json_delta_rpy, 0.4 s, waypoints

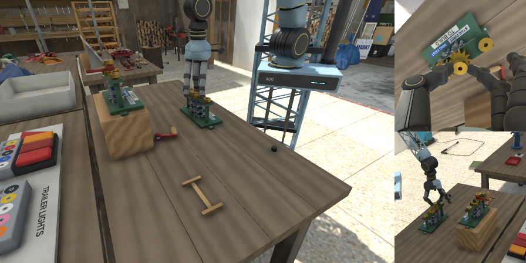R 406 -331 164, 0 -1 -100, 98 18 0, 23, tips 0 -24 176, 30 95 176, 0 22 178, -30 95 176. Base. Camera 1179 -36 436, -79 -31 -52, -36 93 -2

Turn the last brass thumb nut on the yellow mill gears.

{"arm": {"position": {"x": -0.5, "y": 4.3, "z": -0.1}, "rotation": {"roll": 0.3, "pitch": -0.2, "yaw": 40.6}, "grip": 0.05, "thumb": {"thumb_x": 0.0, "thumb_y": 12.7, "thumb_z": -4.9}, "index": {"index_x": 0.0, "index_y": 0.1, "index_z": -0.1}, "middle": {"middle_x": 0.0, "middle_y": -21.4, "middle_z": -7.9}, "ring": {"ring_x": 0.0, "ring_y": -0.4, "ring_z": 0.2}}, "base": {"forward": -0.1, "left": 0.0, "turn_left": 0.0}}
